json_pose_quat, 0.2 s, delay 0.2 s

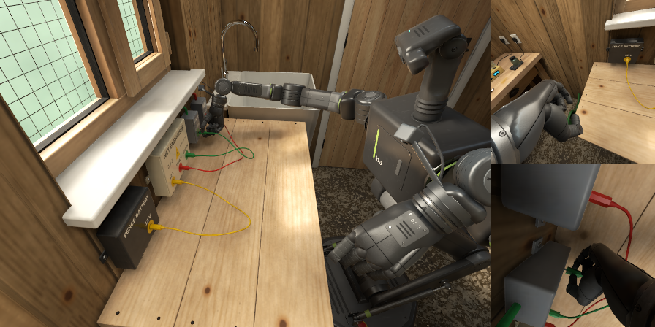R 663 -419 69, 58 71 -41, -17 -39 -90, 1, tips 17 35 105, 18 57 107, 7 45 62, -10 43 56, -22 42 51. L 408 301 262, 16 -34 -93, -91 -42 0, 13, tips 17 -27 107, 17 -66 107, 7 -43 74, -10 -40 66, -22 -39 59. Base. Camera 607 522 641, -11 -78 -62, -99 14 -1
{"right": {"position": [0.663, -0.419, 0.069], "rotation": [0.499, -0.807, 0.234, -0.212], "gripper": 0.001, "thumb": [0.017, 0.035, 0.105], "index": [0.018, 0.057, 0.107], "middle": [0.007, 0.045, 0.062], "ring": [-0.010, 0.043, 0.056], "little": [-0.022, 0.042, 0.051]}, "left": {"position": [0.408, 0.301, 0.262], "rotation": [0.104, 0.826, -0.530, 0.163], "gripper": 0.013, "thumb": [0.017, -0.027, 0.107], "index": [0.017, -0.066, 0.107], "middle": [0.007, -0.043, 0.074], "ring": [-0.010, -0.040, 0.066], "little": [-0.022, -0.039, 0.059]}, "base": [0.000, 0.000, 0.000]}

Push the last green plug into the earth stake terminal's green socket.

{"right": {"position": [0.675, -0.422, 0.074], "rotation": [0.499, -0.807, 0.233, -0.215], "gripper": 0.000, "thumb": [0.022, 0.060, 0.089], "index": [0.024, 0.033, 0.088]}, "left": {"rotation": [0.105, 0.826, -0.530, 0.163], "thumb": [0.018, -0.027, 0.107], "middle": [0.007, -0.044, 0.073], "ring": [-0.010, -0.040, 0.065], "little": [-0.022, -0.040, 0.059]}}
